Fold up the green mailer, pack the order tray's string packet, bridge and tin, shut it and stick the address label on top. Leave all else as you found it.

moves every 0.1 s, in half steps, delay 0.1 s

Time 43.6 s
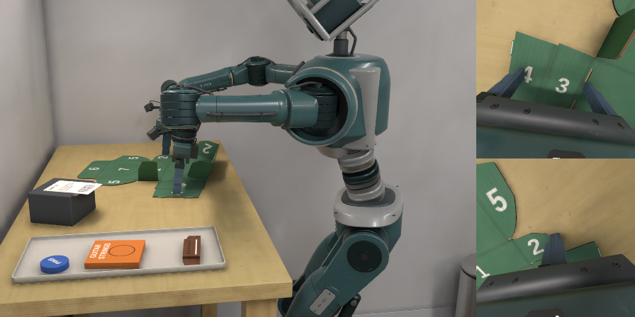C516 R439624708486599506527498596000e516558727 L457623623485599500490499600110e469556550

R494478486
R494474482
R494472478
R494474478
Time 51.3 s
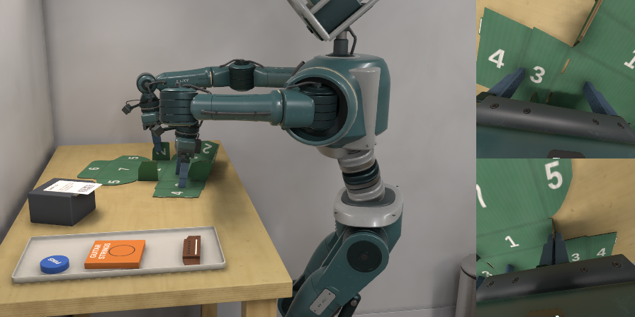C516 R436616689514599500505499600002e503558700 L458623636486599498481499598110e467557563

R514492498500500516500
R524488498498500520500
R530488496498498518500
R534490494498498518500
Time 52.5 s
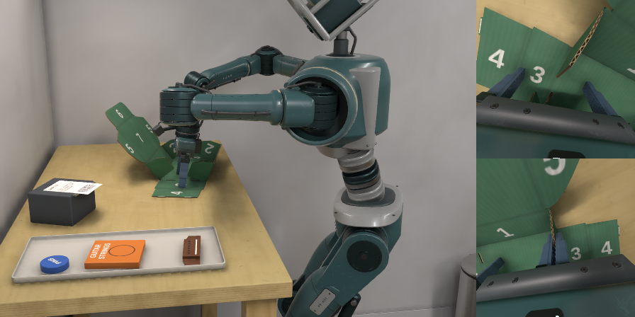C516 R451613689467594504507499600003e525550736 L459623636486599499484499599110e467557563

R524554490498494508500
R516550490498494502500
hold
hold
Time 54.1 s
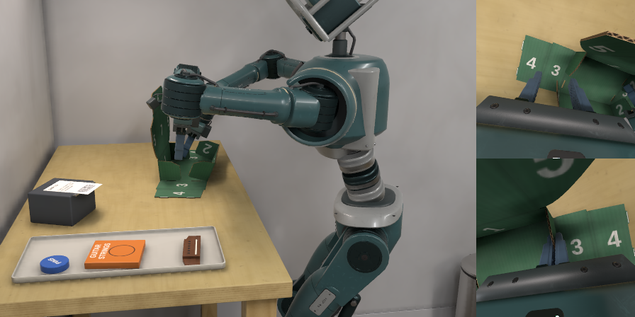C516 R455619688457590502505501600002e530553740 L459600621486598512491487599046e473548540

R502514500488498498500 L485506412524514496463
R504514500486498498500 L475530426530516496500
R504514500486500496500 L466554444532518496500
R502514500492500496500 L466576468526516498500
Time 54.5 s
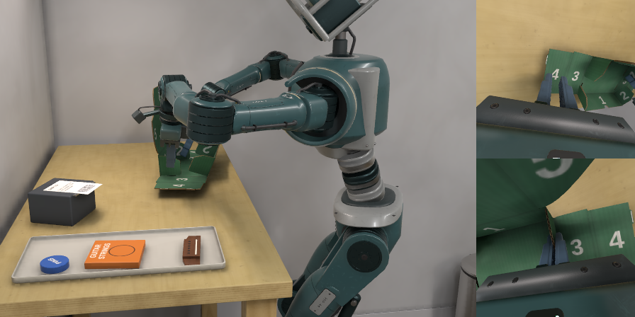C516 R455619688456590494504509599002e533555743 L455602602491594534501466594010e489556515

L474580492516510498500
L486554502
L494518502502502500500
L498502500
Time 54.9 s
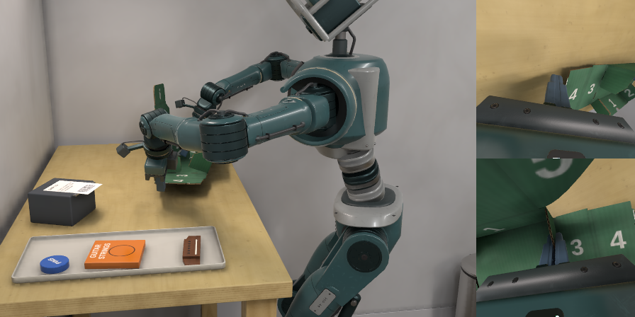C516 R455619689456589491505512599002e534555743 L450617598495588547508454588000e494562511

hold
hold
hold
L500500500
L502500500
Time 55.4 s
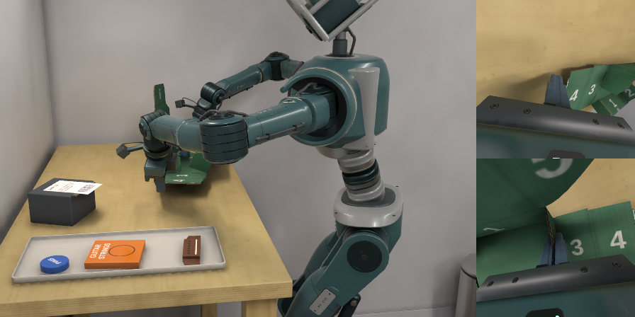C516 R455619689456589491505512599002e534555743 L450617598495588547509453588000e494562511

hold
hold
hold
L502508498502496500500
L506512498504492502500
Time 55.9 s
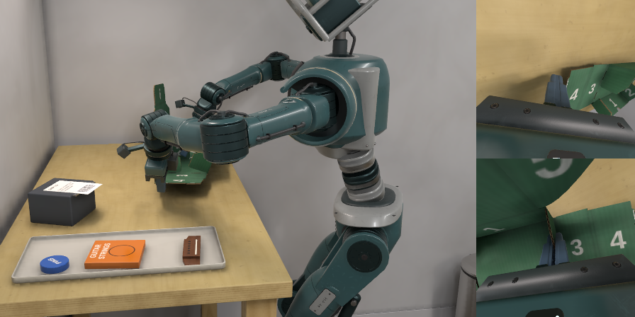C516 R455619689456589491505512599002e534555743 L450617598495588547509454588000e494562510

L506512506
L502508514502498500500
L500506520502500500500
L500500522504500504500
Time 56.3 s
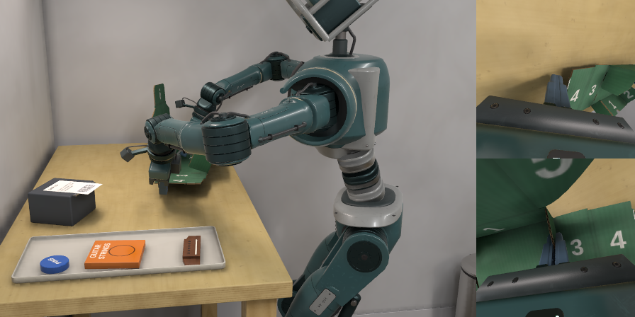C516 R455619689456589491505512599002e534555743 L451619599493587549506452587000e495562510

R502514498504500494500 L498486522508502508500
R502514498510500494500 L498470520512502512500
R502516498512500496500 L498452530516502516500e506484494
R502516498510498496500 L498442540514504516515e500484498
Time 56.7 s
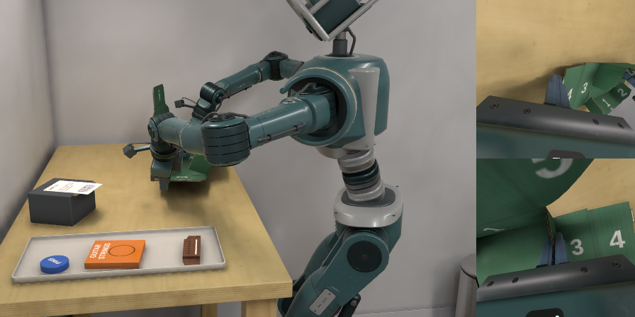C516 R455619688457590495505508600002e532555742 L451615603488584553509447585000e495562510

R502516498508498494500 L498446542512504518500
R502514498508500494500 L496458542510502518529
L494476546506502518500
L494492550502500518526
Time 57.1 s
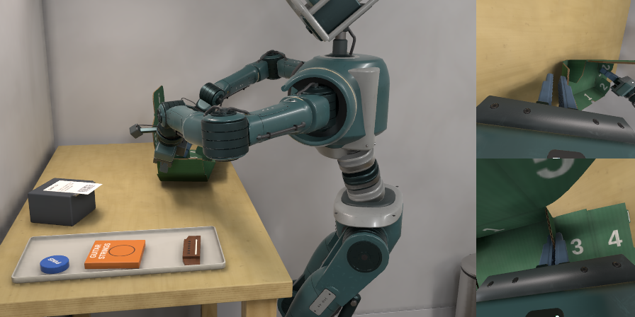C516 R455620688457590502505501600002e530554740 L451604612478576561518442579017e494560510

L496506556498498516500
L496514560496498514520
L496514556494498512500
L496510550494498510510
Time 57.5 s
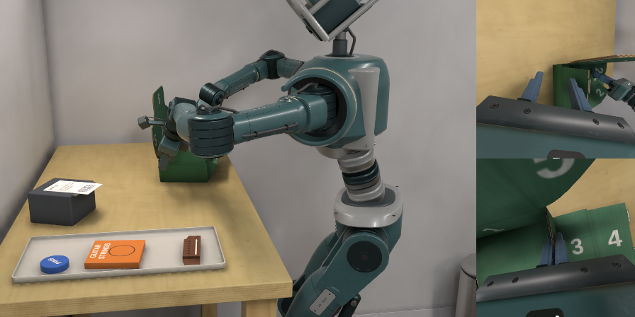C516 R455620688457590502505500600002e529554740 L450604624469574560525445580051e486561518

L496502548496498508500
L496492550496498506500e466490552
L498492554
L500504554496498502492
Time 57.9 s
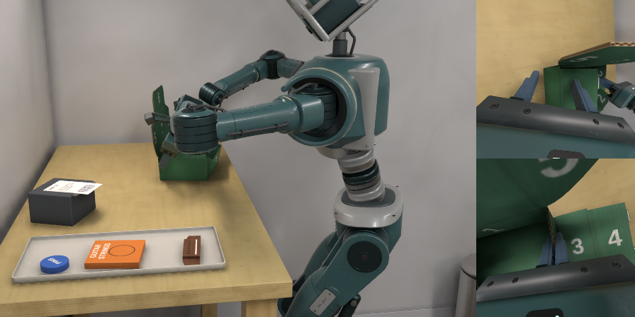C516 R455619689457590502507500600003e530554740 L449604633463574556527450583060e478561529

R504516488500492496504 L500518532490494508500
L500526510486492514500
R504516488496494496504 L500520500490492510500
hold
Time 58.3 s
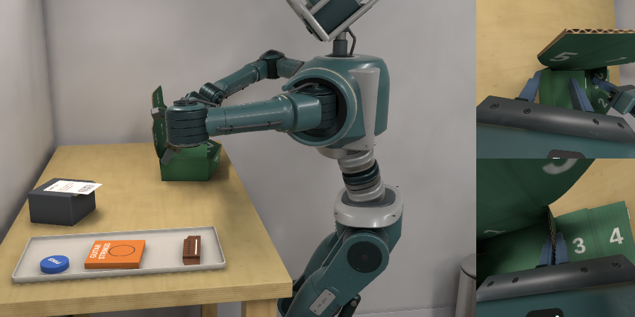C516 R455619689457590505507498600003e529553740 L450605639456575550527457586052e474561537

L498518500
L498518500
hold
hold
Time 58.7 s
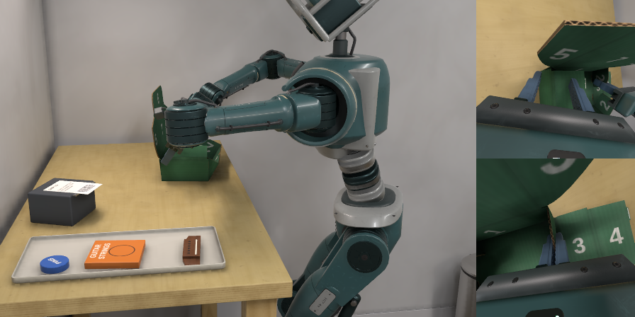C516 R455619690457590504508499600003e529554740 L450606639454574549526458587052e474561537

L498516496
L498516492
hold
hold
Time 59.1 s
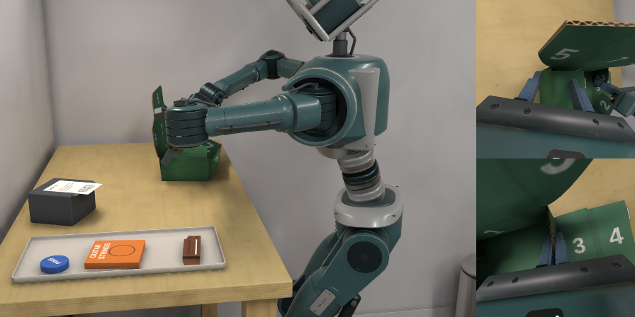C516 R455619690457590504508499600003e529553740 L450606639454574549526458587053e474561537

hold
hold
hold
R502504494500496498540
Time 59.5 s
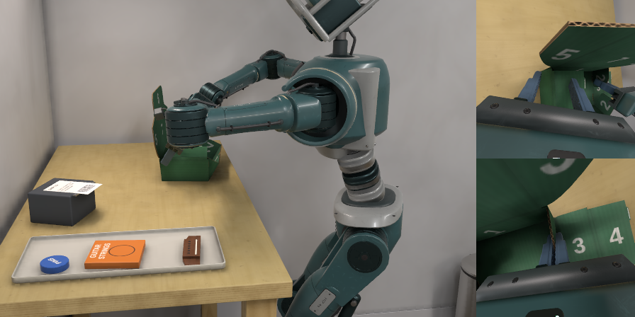C516 R455620689457590504508499600003e529554740 L450606638454574549526458587053e474561537

R500488498500500498540
R506458498500500500540
R516432498498504500540e516464508
R522430496484532498540e514466506 L500516498494500498500
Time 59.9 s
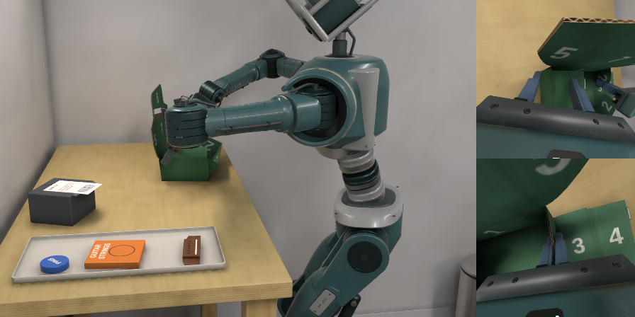C516 R456616690458590506509497600003e530552740 L450606638454574549526458587052e474561536

R522442494472564498540e510476504 L500520498
R528466500468580496540e508490504
R528480500470582496540e506492502
R528490500470582494540
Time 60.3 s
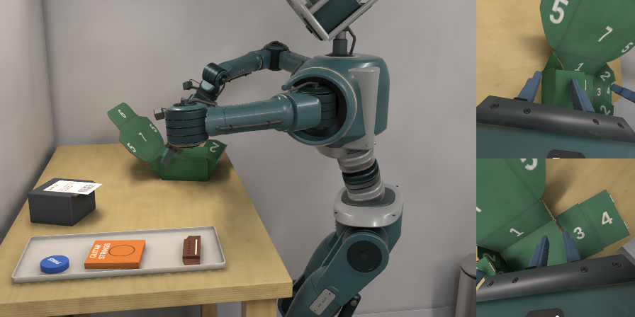C516 R462604689463593508548511587031e532546741 L450606639455574549526458587053e474561537

R528500498470582494540
R526504498470582494540
R526506500470582492540
R526504498472582492540
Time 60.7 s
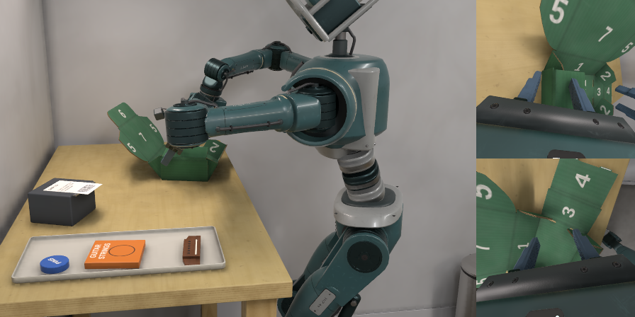C516 R468603689472596507589523539067e533547742 L450606639455574550526458587053e474561537

R526504498474576494534
R516504498484546496500
R504502498494516498500
hold
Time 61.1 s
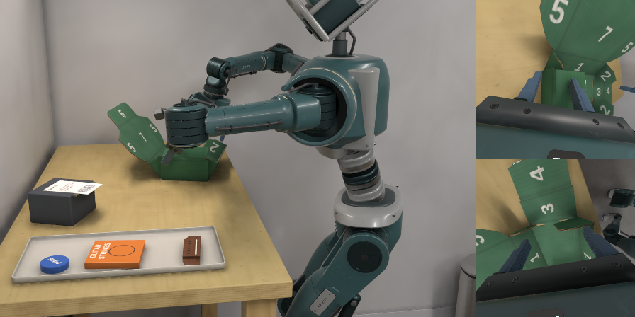C516 R473604689479598501597521486103e535549744 L450606639455574550526458587053e474561537

hold
hold
hold
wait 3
R492500502500504488500e486490490
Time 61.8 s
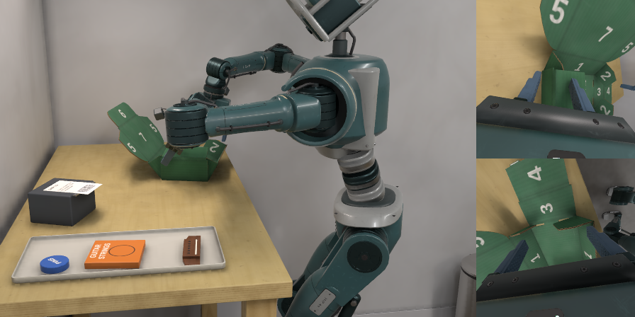C516 R473604689480598501597520484110e535549744 L450606639455574550526458587053e474561537

R484498506498510478500
R480496508498512474500
R482498508498510472500
R482496506498510472500
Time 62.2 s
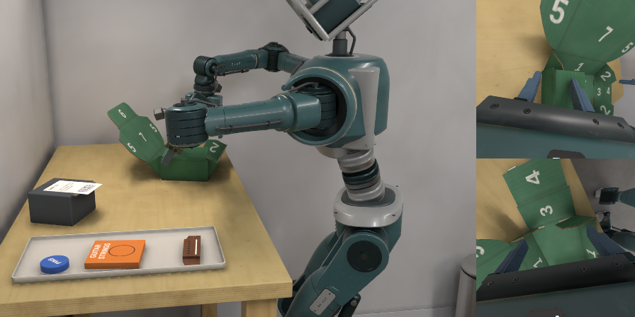C516 R470603690496600501597504478110e530547740 L450606639455574549526458587053e474561537

R482498506498510476500
R488508504498506486500
R496518502
R500520500
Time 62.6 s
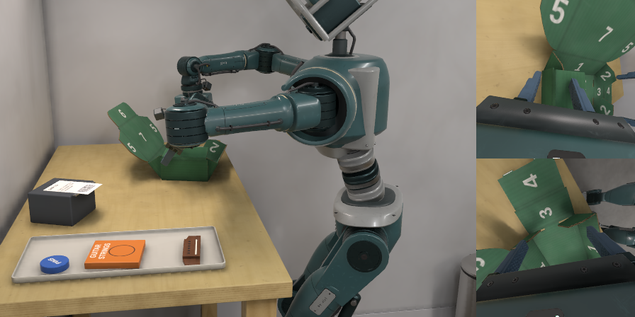C516 R468604691510599499596490473110e524548734 L450606639455574550526458587053e474561537

R500518500500500500500
R506518498
R514520498
R520522498
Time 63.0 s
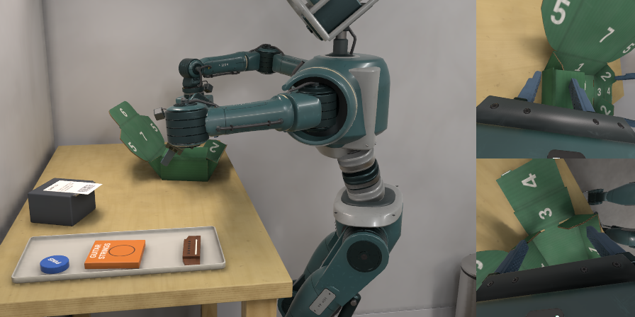C516 R468605690508600500596492472109e524549735 L450606638454574549526458587053e474561537

R524524498
R526526498
R526528496 L498514496
R522530496
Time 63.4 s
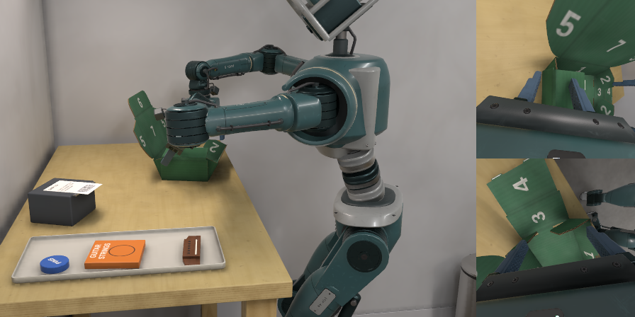C516 R473607690508600500596493472109e527549737 L450606638454574549526458587053e474561537

R520530496
R516530498
R512528498
R508516500
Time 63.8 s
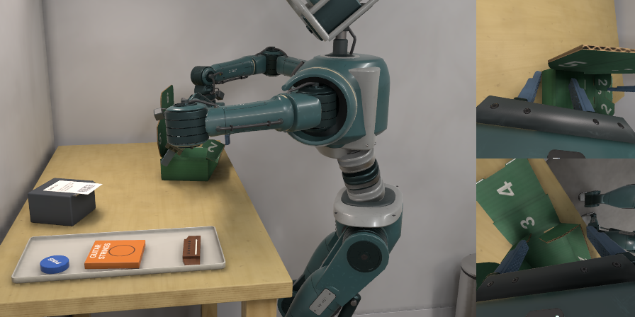C516 R477611689508600500596492472110e529551739 L450606638454574549526458587053e474561537

hold
hold
hold
R506520500502498504500
R506528500504498514496
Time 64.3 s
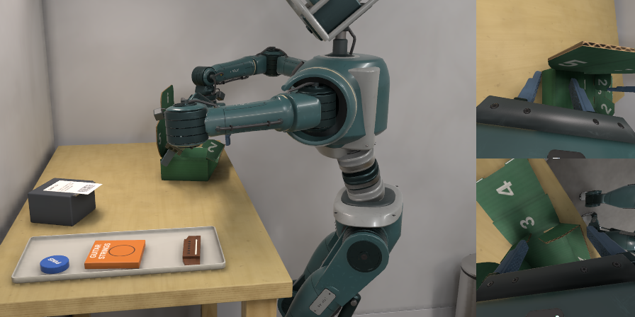C516 R477611689507600500596493472110e529551740 L450606638454574549526458587053e474561537

R504526502504500514500
R504522502502500506491
R498518502502500500500
R490510504500500498491e494494494
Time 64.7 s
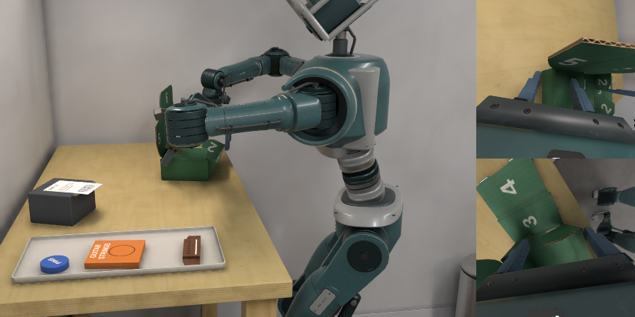C516 R477614689494600503596506473098e532552742 L450606638454574549526458587053e474561537

R486508504e492496494
R484504504500502496493
R486500502500502498500
R490498500500500500492
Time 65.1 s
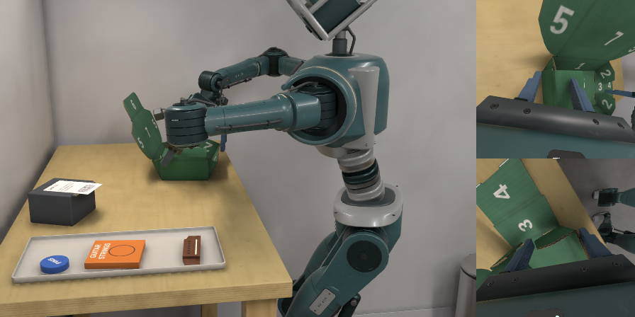C516 R475615690495600504596505473083e531551741 L450606638454575549526459587053e474561537

R490498500
R492500502
hold
R498500502
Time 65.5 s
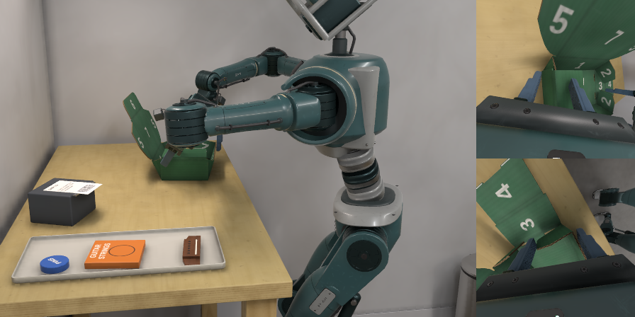C516 R473614690495600504596505473076e530551740 L450606638454575549526459587053e474561537

R498500502500500500503
hold
hold
L500500500500500500500
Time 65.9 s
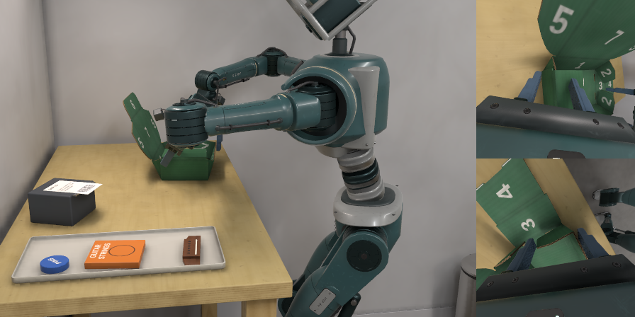C516 R473614691496600504596505473079e530551740 L450607638454575549526459587053e474561537

hold
hold
hold
hold
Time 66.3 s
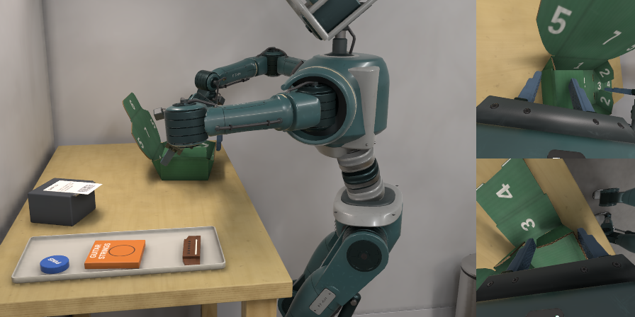C516 R473614691495600504596505473079e530551740 L450606639454574549526458587052e474561537

R500478500500500500516
R500454502500498498531
R490448506496486492500
R476456508492476486500
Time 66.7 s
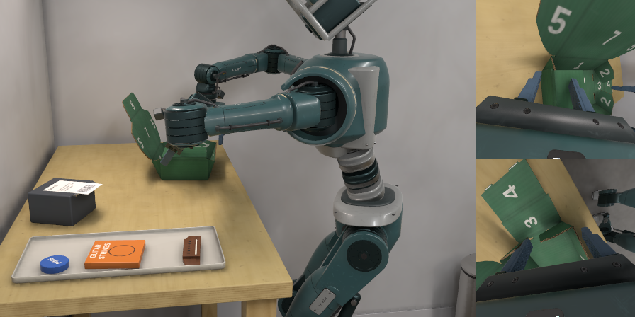C516 R473608691497600503597504475097e530549740 L450606639454574549526458587052e474561537

R460476506494484478500
R452494502498494476500
R466508500500498484500
R486516500
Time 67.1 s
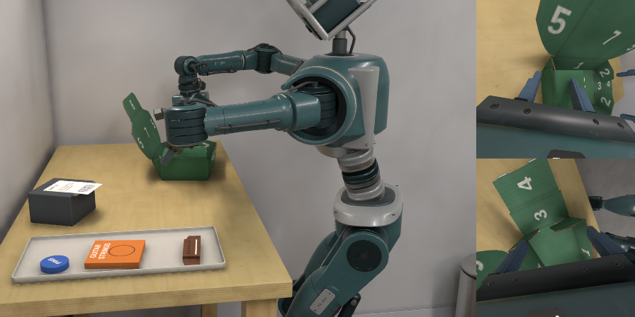C516 R464603692512599499598488486110e523548733 L450606639454574549526458587053e474561537

R498518502
R504516500
R514518500
R524520500
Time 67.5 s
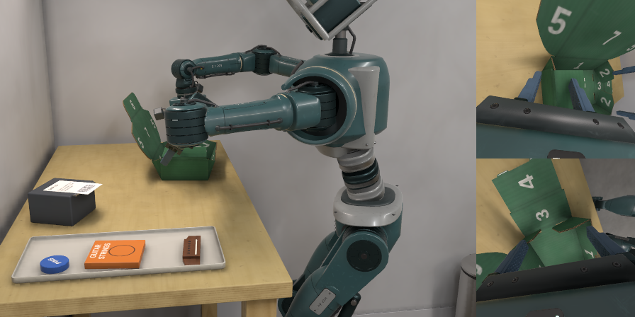C516 R464606692511599500598489486110e521549732 L450606639454574549526458587052e474561537

R526524500
R524524500
R520524500
R518524500
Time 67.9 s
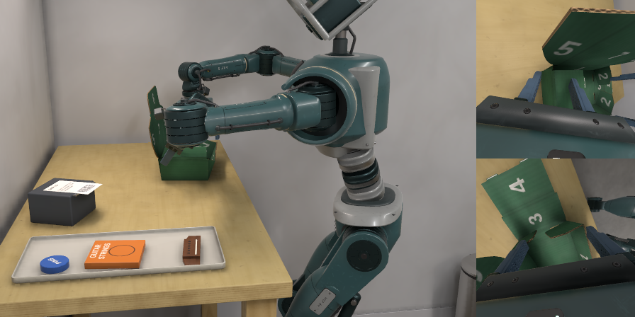C516 R469608692510599500598490485109e524550735 L450606639454574549526458587052e474561537

R516526500
R512524498
R512522500
hold
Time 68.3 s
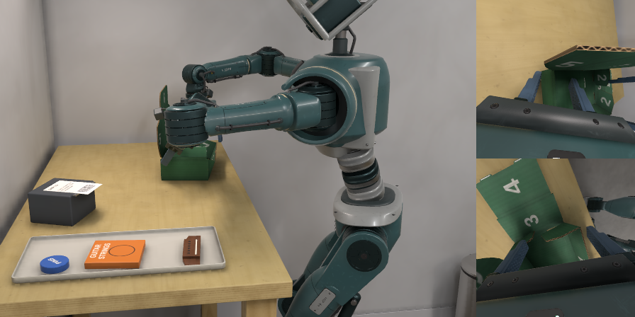C516 R471610692509600500599491485110e526551737 L450606639454574549526458587052e474561537

R510520502
hold
R510522502500500492500
R510530502502500504500
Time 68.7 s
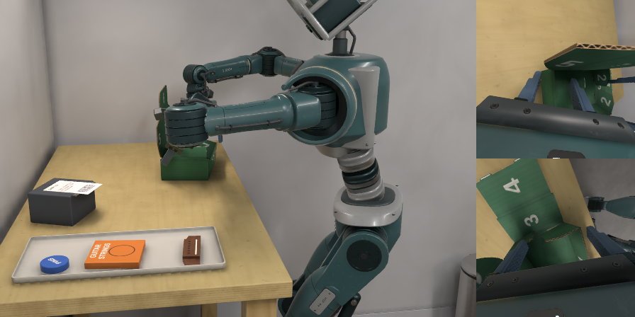C516 R471610692508600500599492486110e526551737 L450606639454574549526458587052e474561537

R512536502504500512495
R510534502502500506500
R506530502500500494488
R502526504
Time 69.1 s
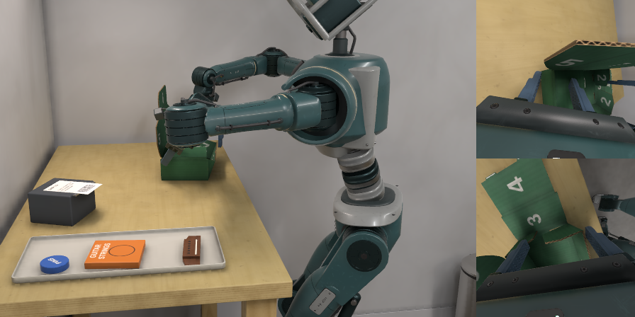C516 R470612692495600502599506486101e530552740 L450606639454574549526458587052e474561537

R502526504500500488492
R498524504
R498524504500500488494
R496522504
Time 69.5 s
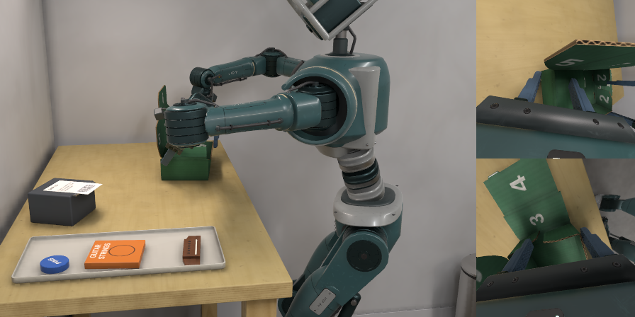C516 R469612692495600502599505486086e529552739 L450606638454574549526458587052e474561537

R498524504
hold
hold
L496506500
hold
